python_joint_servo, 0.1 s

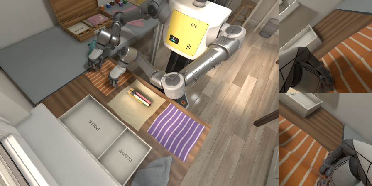R joints -2 60 -13 133 31 -74 48, 496 -404 23, 0 0 -100, 100 -6 0, 15, tips 16 35 135, 25 66 136, 6 66 136, -11 67 131. L joints 76 4 -89 100 36 -93 110, 510 -213 22, 0 0 -100, -100 7 0, 0, tips 17 -44 135, 25 -58 136, 7 -57 136, -11 -58 131. Torso joints 669. Base. Camera 881 251 774, -46 -32 -83, -64 77 6
right.servo_j([-0.036, 1.055, -0.231, 2.326, 0.546, -1.293, 0.840])
right.gripper.move(0.015)
right.move_thumb(0.016, 0.035, 0.135)
right.move_index(0.025, 0.066, 0.136)
right.move_middle(0.006, 0.066, 0.136)
right.move_ring(-0.011, 0.067, 0.131)
left.servo_j([1.330, 0.075, -1.550, 1.745, 0.626, -1.629, 1.926])
left.gripper.move(0.000)
left.move_thumb(0.017, -0.044, 0.135)
left.move_index(0.025, -0.058, 0.136)
left.move_middle(0.007, -0.057, 0.136)
left.move_ring(-0.011, -0.058, 0.131)
torso.move(0.669)
base.move(0.000, 0.000, 0.000)

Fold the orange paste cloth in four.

right.servo_j([-0.043, 1.058, -0.226, 2.333, 0.546, -1.293, 0.842])
right.gripper.move(0.017)
right.move_thumb(0.016, 0.035, 0.134)
right.move_index(0.025, 0.066, 0.135)
right.move_middle(0.007, 0.066, 0.136)
right.move_ring(-0.011, 0.068, 0.131)
left.servo_j([1.331, 0.073, -1.548, 1.747, 0.627, -1.633, 1.927])
left.gripper.move(0.002)
left.move_thumb(0.017, -0.043, 0.135)
left.move_index(0.025, -0.059, 0.136)
left.move_middle(0.007, -0.058, 0.136)
left.move_ring(-0.011, -0.059, 0.131)
